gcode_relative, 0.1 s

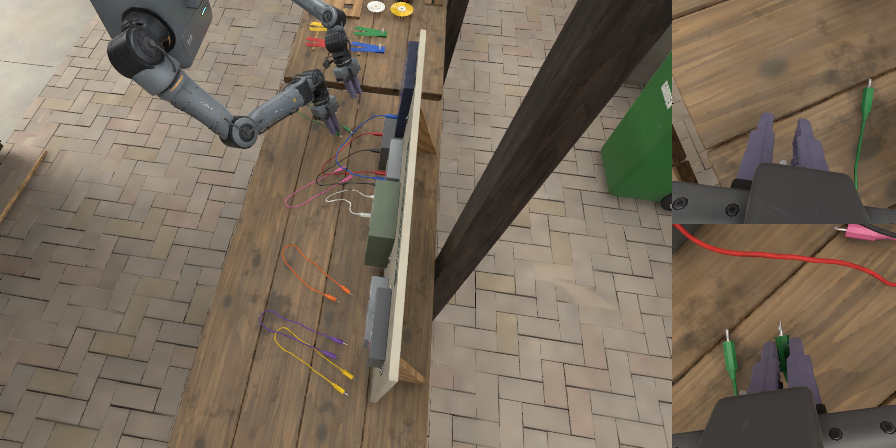R 494 31 51, 42 -27 -87, -55 -84 -1, 11. L 552 204 83, 41 -28 -87, -56 -83 0, 21. Base. Camera 650 -1012 1242, -7 47 -88, 99 14 0

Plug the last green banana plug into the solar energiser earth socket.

T1 G91 G1 X-4.2 Y-17.6 Z6.4 A0.0 B0.0 C0.0 S0.3
T2 G91 G1 X-5.4 Y-19.2 Z-1.5
